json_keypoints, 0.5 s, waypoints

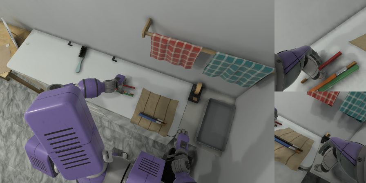R 315 -279 882, 26 16 -95, 97 -1 26, 42, tips 15 18 125, 21 75 125, 4 75 125, -13 76 122. L 528 189 812, 0 0 -100, -100 -3 0, 31, tips 15 -24 125, 21 -70 125, 4 -70 126, -12 -70 122. Base. Camera 144 -190 1965, 30 21 -93, 39 -92 -8
{"right": {"points": [284.5, -298.8, 996.1, 285.4, -278.7, 873.8, 345.3, -279.4, 889.8], "thumb": [14.9, 18.3, 124.9], "index": [21.1, 75.5, 125.0], "middle": [4.2, 75.1, 125.5], "ring": [-12.6, 76.0, 121.7]}, "left": {"points": [528.2, 189.1, 932.0, 502.7, 188.6, 812.0, 553.4, 190.2, 812.0], "thumb": [15.3, -24.0, 124.7], "index": [20.6, -69.6, 125.4], "middle": [3.8, -69.7, 125.6], "ring": [-12.3, -69.5, 121.6]}, "base": [0.0, 0.0, 0.000]}

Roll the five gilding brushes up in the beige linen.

{"right": {"points": [283.0, -299.2, 995.6, 285.3, -278.7, 873.3, 345.4, -279.4, 890.2], "thumb": [15.1, 17.6, 124.5], "middle": [4.2, 75.3, 125.5]}, "left": {"points": [527.8, 188.8, 932.2, 510.8, 188.6, 812.2, 544.8, 189.6, 812.2], "thumb": [15.3, -33.0, 124.7], "index": [20.6, -61.0, 125.5], "middle": [3.8, -59.4, 125.7], "ring": [-12.3, -60.9, 121.7]}}
